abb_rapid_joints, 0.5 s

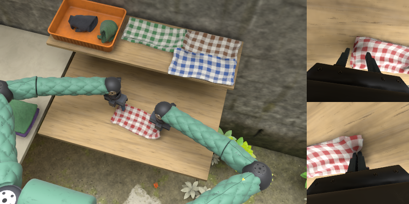R joints 80 46 -96 113 79 -77 77, 691 -154 26, 0 7 -100, -17 -98 -7, 4. L joints 81 38 -95 105 82 -78 59, 741 86 42, 0 -8 -100, -15 -99 8, 48. Torso joints 653. Base. Camera -19 -317 1705, 45 12 -89, 28 -96 1
T_ROB_R: MoveAbsJ [79.9,46.4,-95.9,113.0,79.5,-76.9,77.4], vmax, fine, tool0;
T_ROB_R: g_MoveTo 3.7;
T_ROB_L: MoveAbsJ [81.3,38.1,-94.8,105.3,81.9,-77.8,59.0], vmax, fine, tool0;
T_ROB_L: g_MoveTo 48.5;
Set_torso [653.1];
Set_base [0.0,0.0,0.0];

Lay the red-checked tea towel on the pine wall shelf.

T_ROB_R: MoveAbsJ [79.8,46.5,-95.9,112.9,79.5,-76.9,77.4], vmax, fine, tool0;
T_ROB_R: g_MoveTo 1.3;
T_ROB_L: MoveAbsJ [81.1,38.8,-94.7,107.0,81.8,-77.4,60.1], vmax, fine, tool0;
